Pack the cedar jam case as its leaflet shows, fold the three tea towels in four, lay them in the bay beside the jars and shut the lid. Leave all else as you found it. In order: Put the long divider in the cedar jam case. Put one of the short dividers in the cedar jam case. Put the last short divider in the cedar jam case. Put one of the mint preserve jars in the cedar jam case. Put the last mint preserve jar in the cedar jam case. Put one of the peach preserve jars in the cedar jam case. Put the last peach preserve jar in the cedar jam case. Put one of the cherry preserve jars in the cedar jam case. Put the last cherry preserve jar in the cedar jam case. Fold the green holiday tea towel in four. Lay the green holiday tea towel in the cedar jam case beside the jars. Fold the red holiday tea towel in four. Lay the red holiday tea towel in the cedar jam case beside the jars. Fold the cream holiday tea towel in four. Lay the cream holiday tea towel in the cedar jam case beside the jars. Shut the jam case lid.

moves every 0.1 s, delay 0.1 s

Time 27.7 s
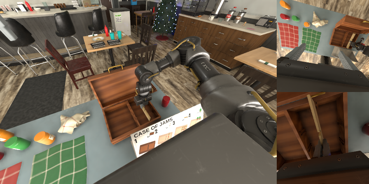C548 R506648341500600500589500545004e557550357 L407521305500600500590500544110e420467243 E474549

R500506500500500500500
R500506500
R500506500
R500506499
R500505499
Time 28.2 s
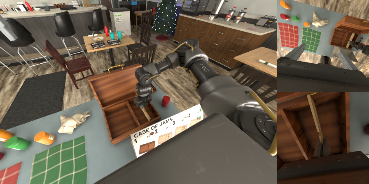C548 R506652341500600500589500545004e557553357 L407521305500600500590500544110e420467243 E474549

R500505500
R500506500
R500506500
R500506500
R500506500
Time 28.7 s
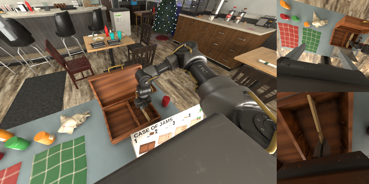C548 R506654341500600500589500545004e556555357 L407521305500600500590500544110e420467243 E474549

R500506499
R500505499
R500505500
R500506500
R500506500
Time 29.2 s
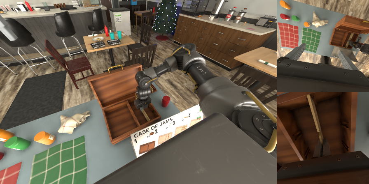C548 R506658341500600500589500545004e556557357 L407521305500600500590500544110e419467243 E474549

R500505500
R500504500
hold
hold
hold
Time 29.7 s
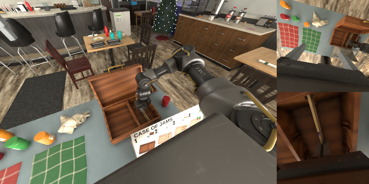C548 R506659341500600500589500545004e556559357 L407521305500600500590500544110e419467243 E474549

R500502500500500500507
hold
R500502500500500500510
R500502500500500500505
hold
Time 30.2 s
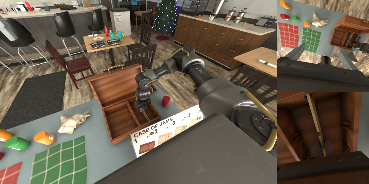C548 R506660341500600500589500545014e556559357 L407521305500600500590500544110e419467243 E474549

hold
R500499499500500500508
hold
hold
hold
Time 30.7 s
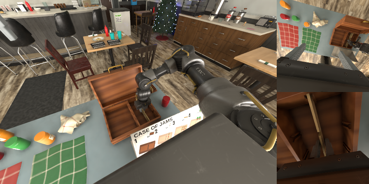C548 R506660341500600500589500545017e556559357 L407521305500600500590500544110e420467243 E474549

R500500500500500500507
R500499500
R500497500500500500504
R500491500
R500484500
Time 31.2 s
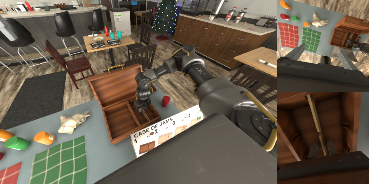C548 R506658341500600500589500545028e556558357 L407521305500600500590500544110e420467243 E474549

R500475500
R501470500
R504468503
R509471507e514476499
R519478515e525479498
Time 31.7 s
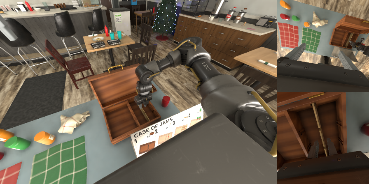C548 R508644342500600500589500545028e560547357 L407521305500600500590500544110e420467243 E474549

R527484521
R533487526
R535488527
R535489528
R535489528
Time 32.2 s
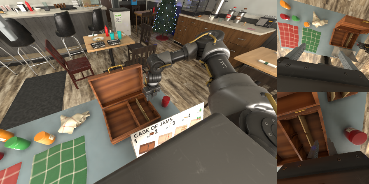C548 R523637355500600500589500545028e578542354 L407522305500600500590500544110e419467242 E474549

R534489529
R530491530e524493491
R520495534e509494496
R510498538
R499502542
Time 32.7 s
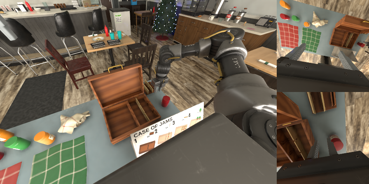C548 R536634374500600500589500545028e587540351 L407521305500600500590500544110e419467243 E474549

R493505544
R490505545
R490506543
R490508539
R489512533
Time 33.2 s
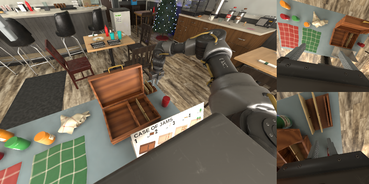C548 R532637393500600499589500545028e572543355 L407522305500600500590500544110e419467242 E474549

R489517523
R489521515
R491522509
R494521506
R497520503
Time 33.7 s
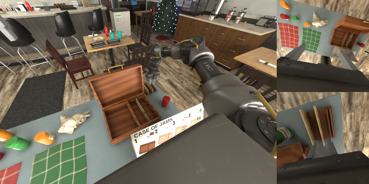C548 R527647401500600500589500545028e561551357 L407522305500600500590500544110e419467242 E474549

R499519501
R500518500
R500518499
R500517499
R500516500
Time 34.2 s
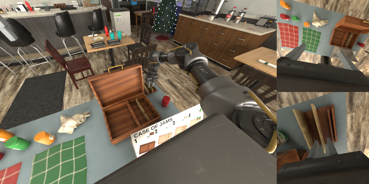C548 R527657401500600500589500545028e558557357 L407522305500600500590500544110e419467242 E474549

R500511500
R500508500
hold
hold
hold
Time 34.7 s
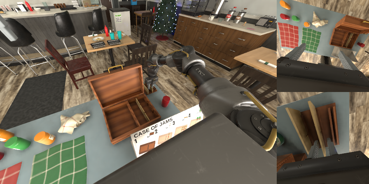C548 R527659402500600500589500545028e557560357 L407522305500600500590500544110e419467242 E474549

R500500499500500500472
hold
R500500500
hold
hold
hold
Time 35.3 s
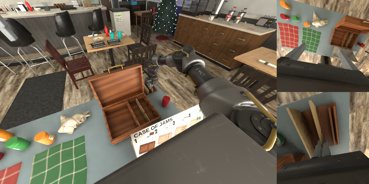C548 R527660402500600500589500545004e557560357 L407522305500600500590500544110e419467242 E474549

hold
hold
hold
hold
hold
R500497500
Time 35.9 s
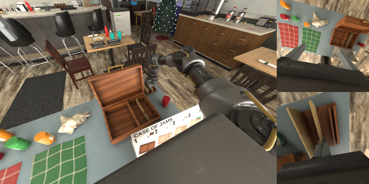C548 R527660401500600500589500545004e557560357 L407522305500600500590500544110e419467242 E474549

R500494500
R500489500
R500484499
R501479499
R501476498
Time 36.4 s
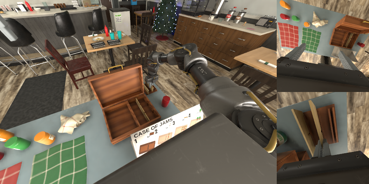C548 R527653401500600500589500545004e559555357 L407522305500600500590500544110e419467242 E474549

R503471496e511477499
R505467493e517473499
R509464488
R511465483499498500500
R513471476499494500500
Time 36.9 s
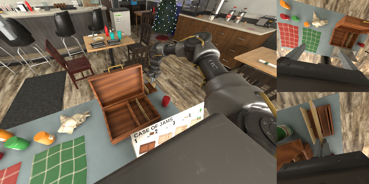C548 R530637397500600500589500546004e569543356 L407521305500600500590500544110e420467243 E474549

R514479469500490500500
R516487462500487500500
R516493459499484500500
R514497459499483500500
R510499462499482500500
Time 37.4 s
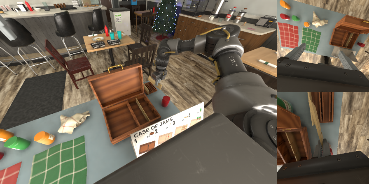C548 R538630377500600501573500568004e586537351 L407521305500600500590500544110e420467243 E474549

R504500469499482500500e514495494
R497501476499483500500
R491501482500482500500
R487501487500482500500
R485502488500482500500
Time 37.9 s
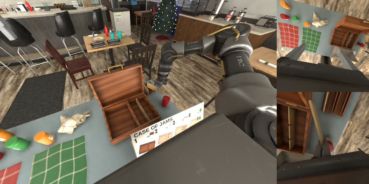C548 R536630367500600500551500586004e589536350 L407521305500600500590500544110e420467243 E474549

R485502489500483500500
R486502489500482500500
R485501489500482500500
R485501488499482500500
R485501488499482500500
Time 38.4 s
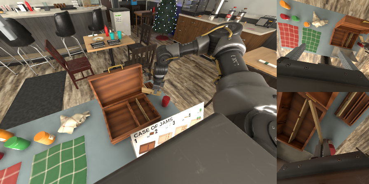C548 R529631361500600500522500598004e582535352 L407521305500600500590500544110e420467243 E474549

R486502489500482501500
R486502489500483501500e486498503
R485503490500483500500e483497504
R483503491500482500500e481498504
R482505492500482500500
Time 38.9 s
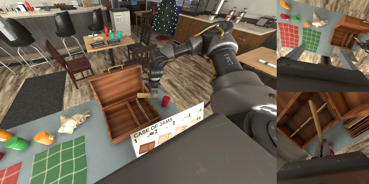C548 R521633356500600500490500600004e574535354 L407521305500600500590500544110e419467243 E474549

R481506494500482500500
R480507495500483501500
R479509496500483501500
R482510497500486500500
R486511498500489500500
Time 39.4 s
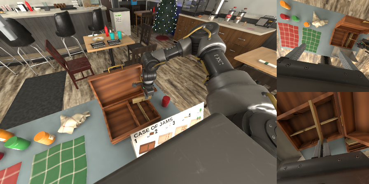C548 R511637353500600500461500592004e564537355 L407521305500600500590500544110e420467243 E474549

R491512499500493500500
R495512499500496500500
R498509500
R500506500
R500503499
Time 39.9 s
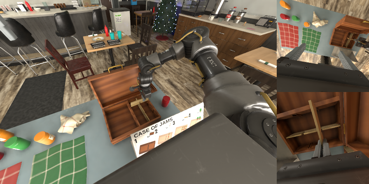C548 R508642353500600500455500589004e560541356 L407521305500600500590500544110e420467243 E474549

R500501499
hold
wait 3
R500501500
R500503500
R500505500500499500500
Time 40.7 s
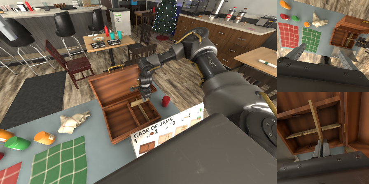C548 R508643353500600500455500589004e560541356 L407521305500600500590500544110e420467243 E474549

R500506500
R500507500
R500507500
R500506500
R500505500
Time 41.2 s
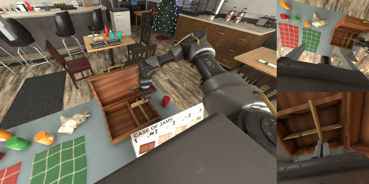C548 R509646353500600500454500589004e560544357 L407521305500600500590500544110e420467243 E474549

R500506500
R500506500
R500506499
R500506499
R500506500
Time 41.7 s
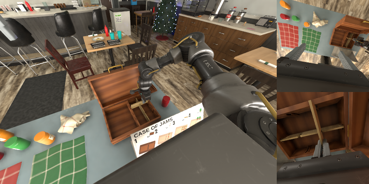C548 R509649353500600500454500589004e559546357 L407521305500600500590500544110e420467243 E474549

R499506500
R500506500
R500506500
R500506500
R500506500
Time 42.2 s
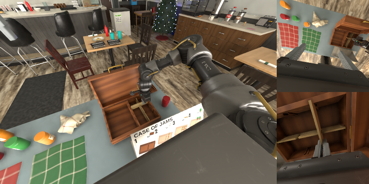C548 R509653353500600500454500589004e559548357 L407521305500600500590500544110e420467243 E474549

R500506499
R500506499
R500505500
R499505500
R499506500
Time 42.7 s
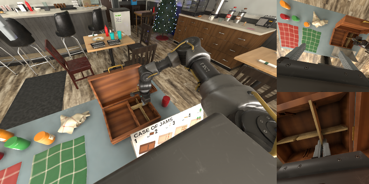C548 R508656353500600500454500589004e558551357 L407521305500600500590500544110e420467243 E474549

R500506500
R500506500e498501500
R500506500
R499505500
R500505499
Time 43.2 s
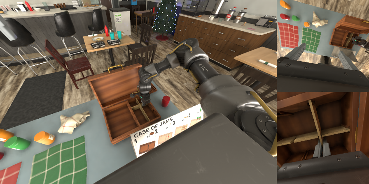C548 R509659353500600500454500589004e557552357 L407521305500600500590500544110e420467243 E474549

hold
R500502499
R500500500
hold
hold
hold
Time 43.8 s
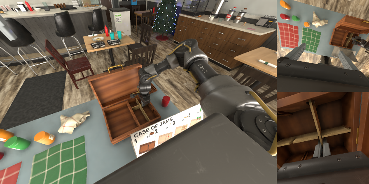C548 R509659353500600500454500589004e557552357 L407521305500600500590500544110e420467243 E474549

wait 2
R500500499500500500507 L500502502500502499500
R500500499500500500510 L500505504500504499500
R500500500500500500506 L500510507501507497500e487502497
R499500500500500500509 L500514509502510496496e481502495
L501517512502512495500e477506499
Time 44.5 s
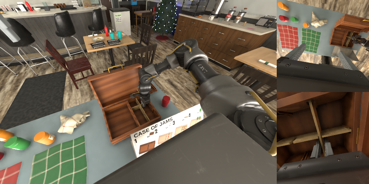C548 R508659353500600500454500589014e557552357 L407524307503600500593497538110e415468242 E474549

R500499499500500500511 L501520514503514494494e474510504
R500499500 L501522516503516493500
R500498501500500500504 L501522517504516493500
R500491501 L501521517504516494500
R500483500 L501521516505516494496
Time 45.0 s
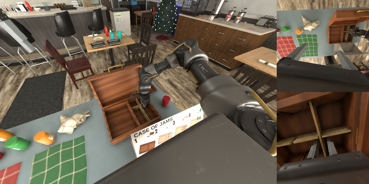C548 R508658353500600500454500589028e557551357 L407534314514599503598486512104e403474245 E474549

R500473499 L501522515505516494500
R501468499500501500500 L500522515505515494500
R503469501500503500500 L500522515505515494500
R507473502500506500500 L501521516506515494495
R513479504500510500500 L501521516507515494500
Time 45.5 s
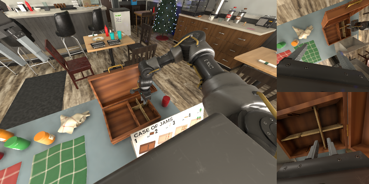C548 R509645353500600500457500590028e562542356 L408546323525597506596476483095e394482250 E474549

R518484505500514500500 L501522516507515495500
R520488506500516500500 L501522516507515495500
R521490506499517500500 L501521516507515495496
R522490507500518500500 L501521516507515495500
R522490507500518500500e522491494 L501522516508514494500
